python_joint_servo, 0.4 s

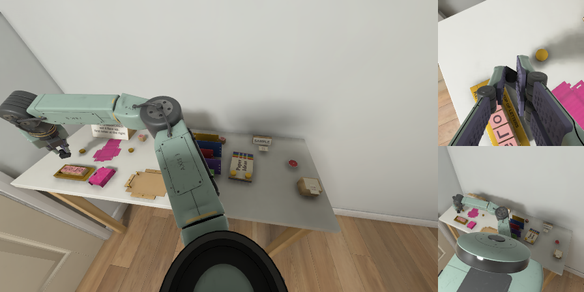R joints -22 105 -93 74 -91 63 38, 584 647 96, 20 50 -84, 88 -47 -6, 13. Torso joints 571. Base. Camera 237 5 503, 70 5 -71, 7 -100 0
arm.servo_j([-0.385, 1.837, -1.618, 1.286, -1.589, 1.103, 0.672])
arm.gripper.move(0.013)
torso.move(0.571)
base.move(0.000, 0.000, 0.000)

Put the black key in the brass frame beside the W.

arm.servo_j([-0.355, 1.762, -1.514, 1.238, -1.448, 1.100, 0.243])
arm.gripper.move(0.000)
